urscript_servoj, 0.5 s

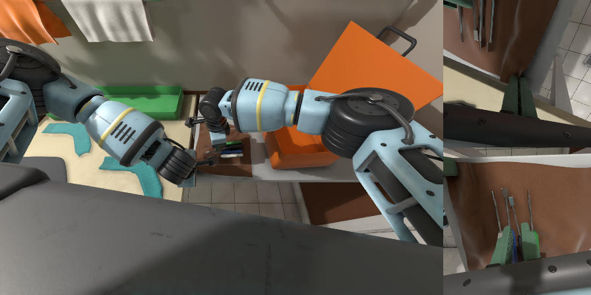R joints 111 -4 -105 71 90 -75 -35, 491 80 821, 0 -1 -100, 93 36 0, 15. L joints 121 30 -129 132 47 -72 35, 385 152 799, 35 6 -93, -92 -17 -36, 2. Torso joints 415. Base. Head 9 57. Camera 178 11 1308, 53 9 -84, 16 -99 0
servoj([1.9380, -0.0777, -1.8372, 1.2311, 1.5787, -1.3051, -0.6187]) # right
rq_move(221) # right
servoj([2.1042, 0.5243, -2.2481, 2.3057, 0.8245, -1.2519, 0.6101]) # left
rq_move(251) # left
set_torso([0.415])
set_base([0.000, 0.000, 0.0000])
set_head([0.1622, 0.9990])

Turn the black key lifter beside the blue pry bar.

servoj([1.9194, -0.0900, -1.8446, 1.1996, 1.5632, -1.2917, -0.5712]) # right
servoj([2.1039, 0.5244, -2.2482, 2.3061, 0.8234, -1.2527, 0.6109]) # left
rq_move(255) # left
set_head([0.1611, 0.9990])
